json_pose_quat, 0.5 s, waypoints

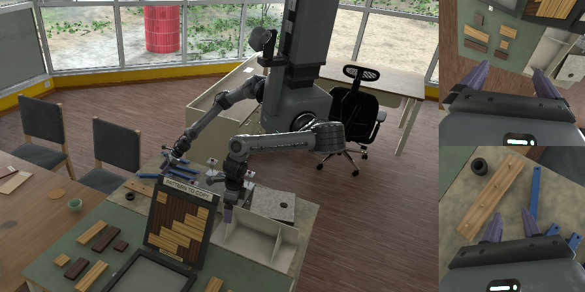R 516 -451 99, 61 -4 -79, -6 -100 0, 42. L 429 346 472, 0 0 -100, -60 -80 0, 94. Base. Camera 869 1233 1413, -32 -77 -55, -93 36 5
{"right": {"position": [0.516, -0.451, 0.099], "rotation": [0.010, 0.945, -0.030, 0.325], "gripper": 0.042}, "left": {"position": [0.429, 0.346, 0.472], "rotation": [0.000, 0.948, -0.317, 0.001], "gripper": 0.094}, "base": [0.000, 0.000, 0.000]}

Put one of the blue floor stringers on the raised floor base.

{"right": {"position": [0.560, -0.520, 0.058], "rotation": [0.053, 0.932, -0.152, 0.324]}}
